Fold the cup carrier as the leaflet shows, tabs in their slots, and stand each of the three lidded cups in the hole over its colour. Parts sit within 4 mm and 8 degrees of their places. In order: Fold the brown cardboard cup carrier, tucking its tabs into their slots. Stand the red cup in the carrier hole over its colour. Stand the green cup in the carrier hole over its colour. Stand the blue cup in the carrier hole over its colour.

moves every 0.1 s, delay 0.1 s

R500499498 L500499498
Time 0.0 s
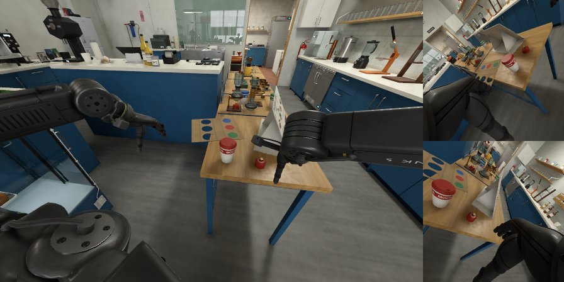C537 R551578322500600500557500582080t513490603i518589604m503590605r489590602l476588586e587509249 L451572346500600500443500418081t513510603i518411604m503410605r489410602l476412586e388531270 E535537

hold
B500503499
B500506497
B500509495
R499500500 L499500500 B500512494
B501515493
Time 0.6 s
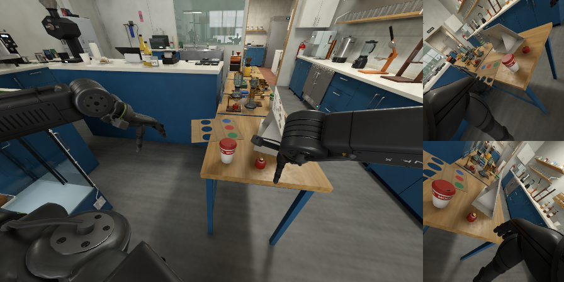C537 R551578322500600500557500582080t513490603i518589604m503590605r489590602l476588586e586509249 L450572346500600500443500418081t513510603i518411604m503410605r489410602l476412586e388531271 E535537

B501517492
B501520490
B500523488
B500525487
B501528486
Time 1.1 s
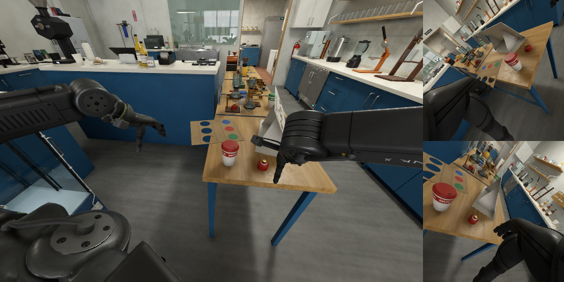C537 R551578322500600500557500582080t513490603i518589604m503590605r489590602l476588586e585509249 L450572346500600500443500418081t513510603i518411604m503410605r489410602l476412586e387531271 E535537

B501531485
B501534484
B501536482
B502538481
B502540480
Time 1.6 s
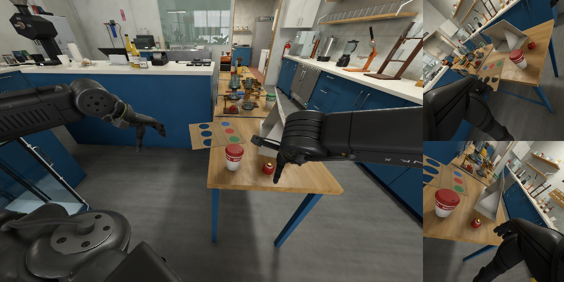C537 R551578322500600500557500582080t513490603i518589604m503590605r489590602l476588586e585509250 L450572346500600500443500418081t513510603i518411604m503410605r489410602l476412586e387531272 E535537

B502543479
B502545477
B502548476
B502550476
B502551475
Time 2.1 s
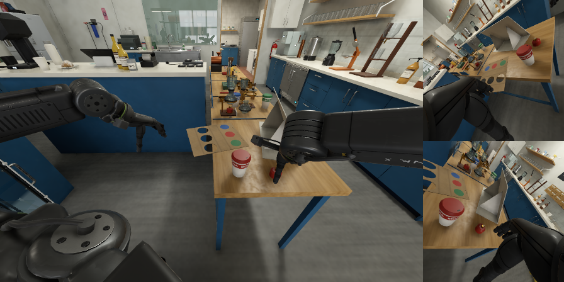C537 R551578322500600500557500582080t513490603i518589604m503590605r489590602l476588586e585509250 L450572346500600500443500418081t513510603i518411604m503410605r489410602l476412586e386531273 E535537

B502553474
B502555472
B502557471
B503558471
B503560471
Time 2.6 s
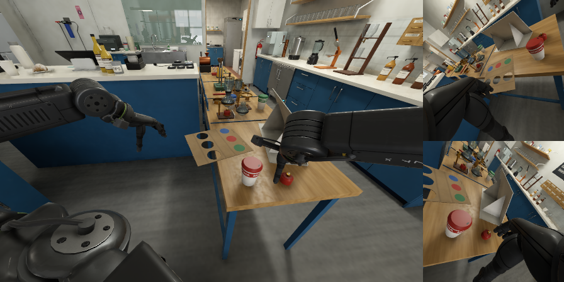C537 R551578322500600500557500582080t513490603i518589604m503590605r489590602l476588586e584509250 L450572346500600500443500418081t513510603i518411604m503410605r489410602l476412586e386531273 E535537

B503561470
B503562469
B503564468
B503565468
B503566467
